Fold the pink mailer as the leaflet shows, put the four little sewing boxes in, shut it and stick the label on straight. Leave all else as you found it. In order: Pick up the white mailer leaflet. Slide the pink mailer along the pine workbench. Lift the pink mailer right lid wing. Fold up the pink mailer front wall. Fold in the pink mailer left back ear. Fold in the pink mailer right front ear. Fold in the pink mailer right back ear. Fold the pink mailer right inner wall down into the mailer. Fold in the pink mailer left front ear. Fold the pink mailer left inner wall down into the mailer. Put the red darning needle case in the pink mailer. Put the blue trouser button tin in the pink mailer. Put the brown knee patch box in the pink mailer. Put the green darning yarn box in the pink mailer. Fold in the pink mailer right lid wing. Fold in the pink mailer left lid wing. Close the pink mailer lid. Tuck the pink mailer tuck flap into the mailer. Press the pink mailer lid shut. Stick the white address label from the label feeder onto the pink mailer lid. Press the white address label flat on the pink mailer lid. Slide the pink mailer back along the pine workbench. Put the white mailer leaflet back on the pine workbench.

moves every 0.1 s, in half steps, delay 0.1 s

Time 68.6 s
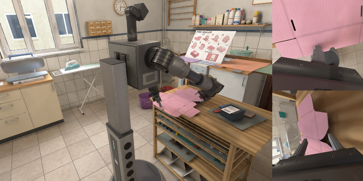C523 R637668581480562576549573453070e615598483 L552688583534594505513500401000e495608635

R489518521496500505500
R480534540494500510500
R474544550491500512500
R478540548492502510500e449482626
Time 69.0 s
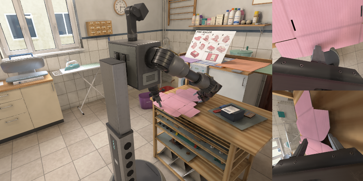C523 R633675588476564573544574450070e611597498 L552688583534594505513501401000e495608635

R488522531e461486584
R499506510498500501500e485494533
R503500498e499498505 L500502500500500500500
R502500496500500500460 L501502497
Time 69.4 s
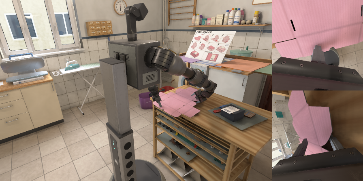C523 R632677591475564572543574449070e606595509 L552689584534594505513500401000e495608635

R502500499500500500460
R500500500500500500460
R499500503500500500460
R500502500500500500460
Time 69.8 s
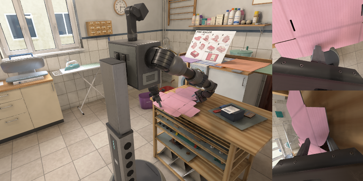C523 R633677590475564572543574449039e606595509 L552689583534594505513500401000e495608635

R500500500500500500461 L500500500
R500500500
hold
hold
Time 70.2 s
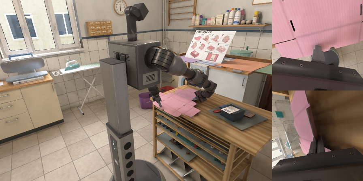C523 R632677591475564573543575449002e606595509 L552689583534594505513500401000e495608635

hold
L503494501500500500514
L507464500500500500508e519484505
R499502498501500497500 L522440501501500497533e534474506
R495498499506498490500 L552448501500500493500e543474498
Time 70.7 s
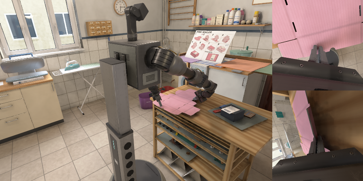C523 R632677591475564573543574449002e606596508 L554682584535594505513500401006e498606635

R492494495511496479500 L579472499502500492540
R496490493514494473500 L593484500501500490540
R495488491516494472500 L592490498501500490540
R492488495516496472500 L576512503501500490538
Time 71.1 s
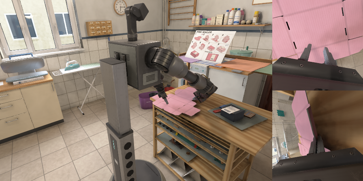C523 R632675590483561577556570457002e609603492 L571678583540591505513500401056e507603632

R489490497515496475500 L556532504502500492500
R493494500509498483500 L527532502
R497498499 L509518499
L499510498
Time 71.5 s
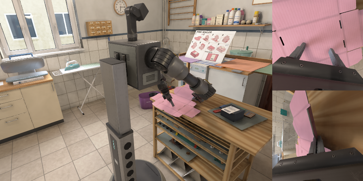C523 R630674589489558581565566462002e609607484 L579683584543590506513500401080e509605629

L499512498
R500500500501498497500 L497522499e499502498
L497530499
L497528499
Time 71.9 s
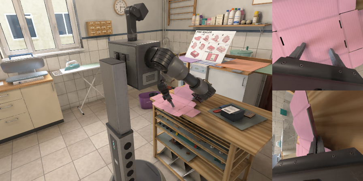C523 R630674589490558581565566462002e609607484 L579685584544589507513501401080e509605629

hold
hold
R494488494500486493500
R486476488500474484500
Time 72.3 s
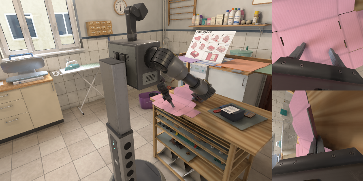C523 R629674589489557581567565463002e609607483 L579685584545589507513501401080e508605629

R477470481498466478500
R475472478499464475500
R476476479502464476500
R478478478503464477500
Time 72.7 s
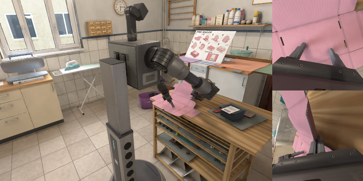C523 R624669585482558579582553480003e613603478 L579685584545589507513501401080e508605629

R480480479506464478500
R482484481507464477500
R483488482511466475500
R483488482513470476500
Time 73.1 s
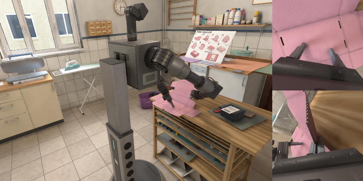C523 R620665581472555579592538505003e615601474 L579685584545589507514501401080e509605629

R484490484517472474500
R482492485517474474500
R482494485516474472500
R482496485516474472500
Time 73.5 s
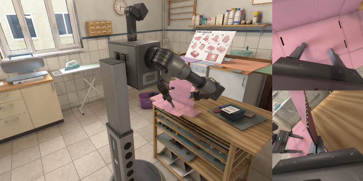C523 R616664577469549581595519525002e616601469 L579685584545589507514501401080e509605629

R482498485513474471500
R480500486512476469500
R480500486509476469500
R480502486509476469500
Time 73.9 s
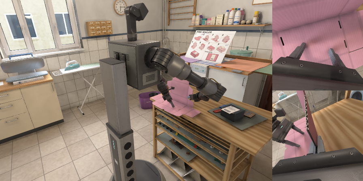C523 R612664574465546582591498541003e616601465 L579685584545589507513501401080e508605629

R481502488508476467500
R479504489510478466500
R479506489507480465500
R476510487506484466500
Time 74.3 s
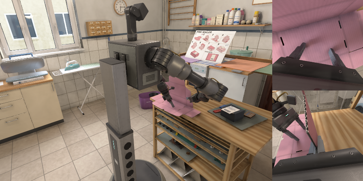C523 R609665571464546581582474552003e617600463 L579685584545589506513500401080e508605629

R465518481502488468500
R457528475497492476500
R464524482494496485500
hold
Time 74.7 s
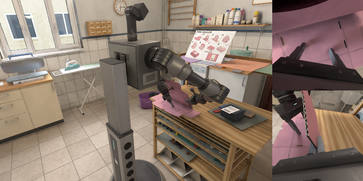C523 R604668566467549581575462554003e616601457 L578685583544590505511500401080e508605630

hold
hold
R494502513488488503500
R501496518481478507500
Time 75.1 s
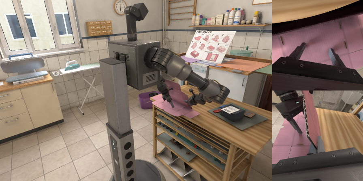C523 R604668566463551578573464558002e617600458 L578685583544590505511500401080e508605629

R507492524476470510500
R510492524475470513500
R510492524476472514500
R513490525474478515500
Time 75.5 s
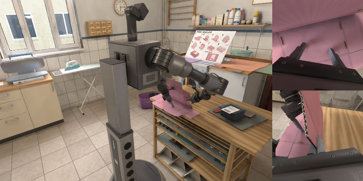C523 R607666569446556563563477574002e621591476 L579685583544590506513500401080e508605629

R515488526476492519500
R520488525477506523500
R519494524479518524500
R516498523483524522534
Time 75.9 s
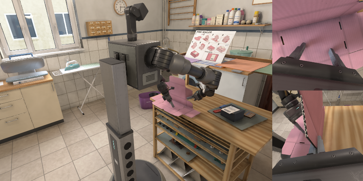C523 R612664573439554558567498574002e619588491 L579685584545589506514500401080e508605629

R509502515488518514500
hold
hold
R503504501497502499500
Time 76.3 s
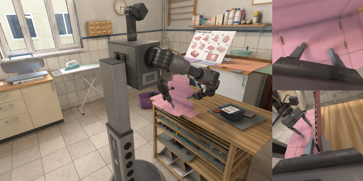C523 R612664575439553559571503570036e618589492 L579685584545589507514500401080e508605629

hold
R505504497496502498500
R519504482489504490500
R536502462481508484500
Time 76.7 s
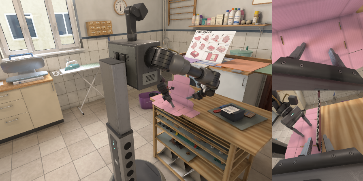C523 R613664573442557558573503569036e619588489 L579685584545589506514500401080e508605629

R543502451476512479500
R531504451477516481492 L499516503500502504500
R497504453487524489500 L504498511498496508500
R463504454500532496485e501526373 L513478525496488512500
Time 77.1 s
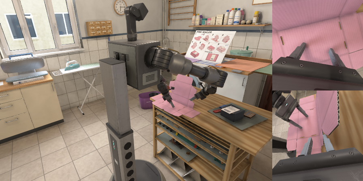C523 R618664564456571555580503559029e624586475 L579685584542590506515500401080e509605629

R444502449507536500500 L522476541496478516500
R438496451510536501493 L523488547495472519500
R437498449510536501500 L525500550494468522500
R438500451510536501494 L524504551494470522500
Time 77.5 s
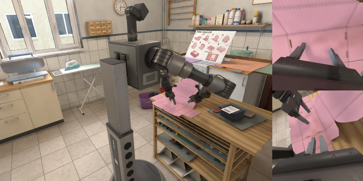C523 R607664553473568568593500537014e620593449 L584682593529595509533499406080e516602626

R440502450509536504500 L517510532498480515500
R439502453509538504493 L505520513
R433506454510536501500 L499526503
R427512460509536499500e441544440 L497526499
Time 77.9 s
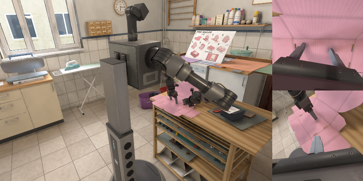C523 R594665544491563577599500512000e610600431 L586686597522597510541500409079e520602622

R420530480509528499500e438558470 L497518499
R419550504507522500500
R417562521507518500500
R417564524506516499500 L497518499
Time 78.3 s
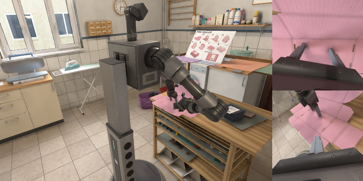C523 R576674543506559580600500493000e596613429 L586686597522597510541500409079e519602622

R416562523506514499500
R419564525504514500500
R440572529504512500500
R467578534504508500500
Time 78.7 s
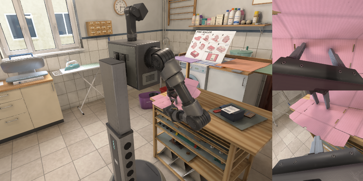C523 R562686547512557581599500485000e578628434 L586686597523597510541500409079e520602622

R504558546502504499500
R527532556e505514555
R527510542e516504539 Le501500497
hold
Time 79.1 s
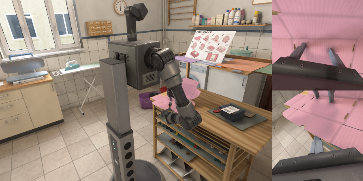C523 R564694556514556582599500483000e575632444 L586686597523597510541500409079e520602622

hold
hold
hold
R498474501498496501500
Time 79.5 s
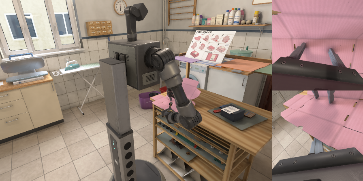C523 R564694556514556582599500483000e575632444 L586686597523597510541500409079e520601622

R495452499498490501500
R496448500496478500500
R502460503491468501500
R511462510488464500500
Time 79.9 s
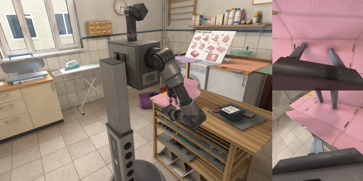C523 R563686556503559581600500496000e584628442 L586686597523597510541500409080e520601622

R517464513488464500500
R524456521486466499500
R533452527483470499500e585440556
R542456535482476497500e579440569
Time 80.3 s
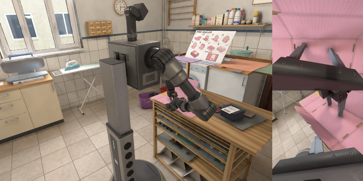C523 R567677559486566574598500519000e600617449 L586686597523597510541500409080e520601622

R550466540482478497500
R556480543484478496500
R559494544484480496500
R555510542488486496500
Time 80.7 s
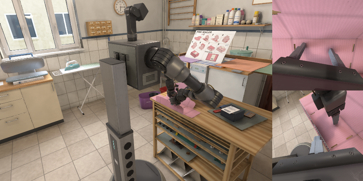C523 R577673566478575562594500533000e611607464 L586686597523597510541500409080e520601622

R548520537
R535526528
R526528520
R517532513
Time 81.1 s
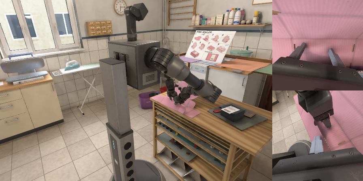C523 R584677571476576560593500537000e612606470 L586686597523597511541500409080e520601622

R515536510 L497512499499502503471
R512534509 L497476499
L498436504497500502460
L499408517492498498465
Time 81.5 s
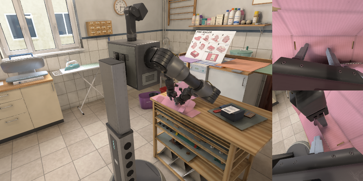C523 R585678572476576561593500536000e611607471 L585680597522597510541500409047e520599624

L487418529485496498471e480456556
L476446545476492496500e452466568
L472472559469488495491
L468488563465488495500
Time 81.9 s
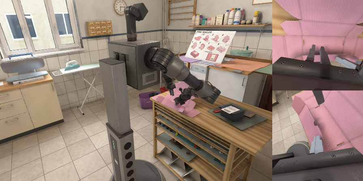C523 R585679572477575561593499536000e611607471 L581668604525597497546485412009e511594637

L466490564464490494491
L465492563463490492500
L468494563463490492500
L471506564465494488500
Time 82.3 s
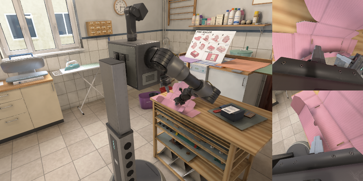C523 R585679572477576561593499536000e611607471 L573665618532591472550459424000e494594646

L474520562466498483500
L473532565467500480500
L478534564469500479500
L496540568474500480500
